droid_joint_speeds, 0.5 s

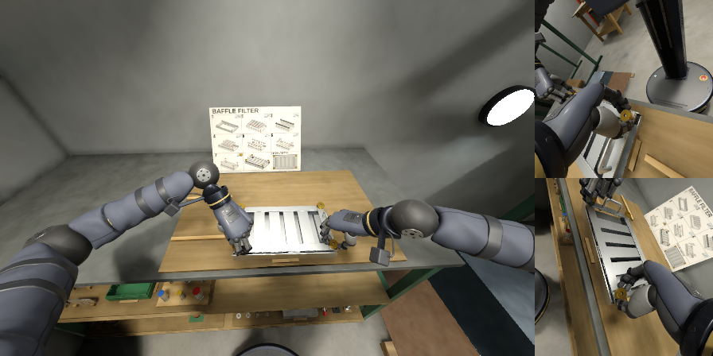R joints 80 75 -93 135 68 -48 18, 401 -194 923, 0 -1 -100, 68 74 -1, 20, tips 11 30 124, 24 64 125, 6 65 124, -10 43 56, -22 42 51. L joints 62 38 -65 106 105 -89 -68, 395 88 923, 0 0 -100, 68 73 0, 19, tips 16 -30 124, 25 -63 125, 6 -65 124, -10 -43 56, -22 -42 51. Torso joints 680. Base. Camera 135 0 1400, 76 0 -65, -1 -100 0

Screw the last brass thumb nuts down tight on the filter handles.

[0.00, 0.00, 0.00, 0.00, 0.00, 0.00, 0.00, 0.73, 0.000, -0.008, 0.000, 0.000, 0.003, 0.000, 0.000, 0.004, 0.000, 0.000, 0.000, 0.000, 0.000, 0.000, 0.000, 0.00, 0.00, 0.00, 0.00, 0.00, 0.00, 0.00, 0.70, 0.000, 0.009, 0.001, 0.000, -0.009, 0.000, 0.000, -0.003, 0.000, 0.000, 0.000, 0.000, 0.000, 0.000, 0.000, 0.000, 0.000, 0.000, 0.000]
